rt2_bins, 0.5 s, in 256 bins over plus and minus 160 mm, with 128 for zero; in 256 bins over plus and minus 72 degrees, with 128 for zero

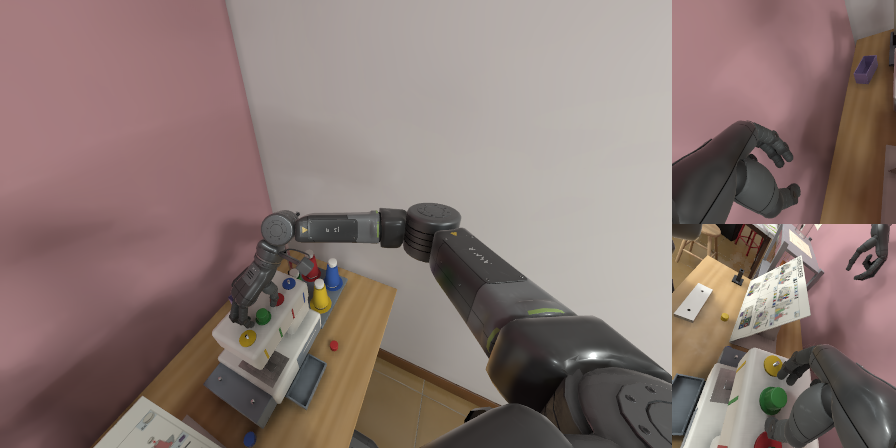R 392 50 274, 0 0 -100, -43 91 0, 49, tips 15 15 124, 24 78 125, 6 79 125, -10 40 64, -22 40 59. L 251 501 382, 0 0 -100, -100 0 0, 28, tips 16 -25 124, 24 -68 125, 7 -68 125, -10 -40 66, -21 -39 59. Base. Camera 70 -26 781, 72 -26 -64, -33 -94 0

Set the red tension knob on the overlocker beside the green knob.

0 121 91 137 128 128 152 124 128 128 128 128 128 128 128 128 128 128 128 130 128 128 128 128 128 128 128 128 128 181 128 128 128 128 128 128 128 128 128 128 128 128 128 128 128 128 128 128
